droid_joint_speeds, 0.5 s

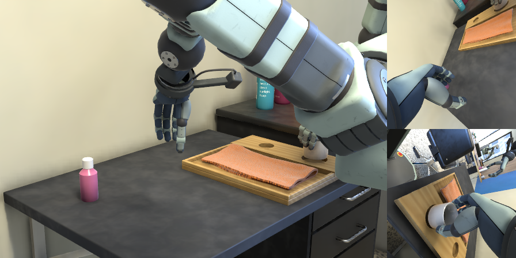R joints 165 33 -49 138 -28 -25 -135, 291 -310 67, 24 -3 -97, 12 99 0, 51, tips 13 8 105, 18 72 105, 3 71 105, -11 66 102. L joints 149 51 47 137 39 -5 -49, 396 129 171, 1 0 -100, -70 71 0, 51, tips 13 -8 105, 18 -71 105, 3 -71 105, -10 -71 102. Torso joints 661. Base. Camera -106 899 467, 50 -82 -29, -85 -52 0

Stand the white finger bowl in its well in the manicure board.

[-0.14, 0.02, 0.01, -0.01, -0.09, 0.07, -0.04, 0.55, -0.003, -0.002, -0.002, 0.000, 0.000, 0.000, 0.000, 0.000, 0.000, 0.000, 0.000, 0.000, 0.01, 0.00, 0.00, 0.00, 0.00, -0.01, 0.00, 0.37, 0.000, 0.000, 0.000, 0.000, 0.000, 0.000, 0.000, 0.000, 0.000, 0.000, 0.000, 0.000, -0.002, 0.000, 0.000, 0.000]
